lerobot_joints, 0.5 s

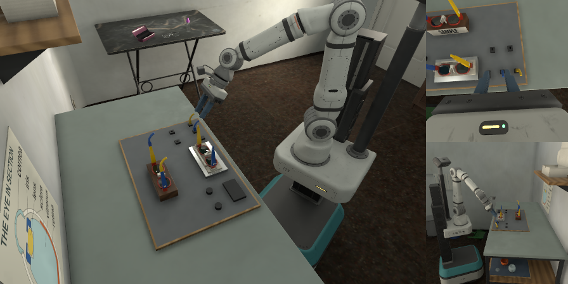R joints 59 -2 125 37 34 -63, 356 -355 113, 52 -21 -83, -39 -92 -1, 34. Torso joints 318. Base. Camera 987 247 741, -57 -48 -67, -65 76 0
{"j1.pos": 59.5, "j2.pos": -1.7, "j3.pos": 124.8, "j4.pos": 36.7, "j5.pos": 34.2, "j6.pos": -62.7, "grip.pos": 31, "t1.pos": 318.1, "forward.pos": 0.0, "left.pos": 0.0, "turn_left.pos": 0.0}

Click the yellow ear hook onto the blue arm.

{"j1.pos": 65.9, "j2.pos": 7.8, "j3.pos": 121.3, "j4.pos": 43.9, "j5.pos": 32.4, "j6.pos": -76.1, "grip.pos": 31, "t1.pos": 318.1, "forward.pos": -0.1, "left.pos": 0.0, "turn_left.pos": 0.0}
